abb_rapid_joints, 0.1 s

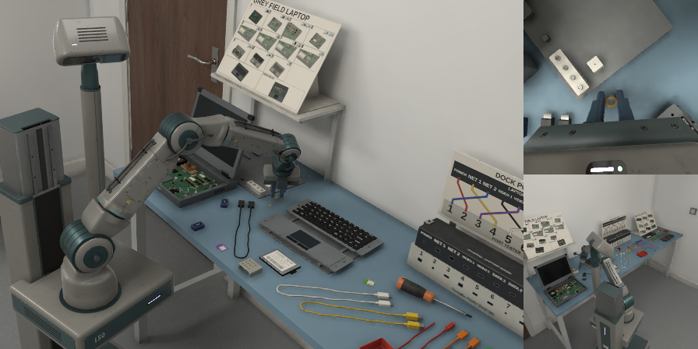R joints -72 40 -7 73 28 61 102, 238 625 23, -25 28 -93, 75 67 0, 19. Torso joints 310. Base. Camera 1124 -801 1013, -49 73 -48, 80 59 8
MoveAbsJ [-71.8,39.7,-7.4,73.0,28.5,61.1,102.2], vmax, fine, tool0;
g_MoveTo 18.8;
Set_torso [310.2];
Set_base [0.0,0.0,0.0];

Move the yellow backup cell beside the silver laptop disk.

MoveAbsJ [-71.7,37.9,-7.8,70.9,27.7,64.8,103.7], vmax, fine, tool0;
g_MoveTo 13.9;
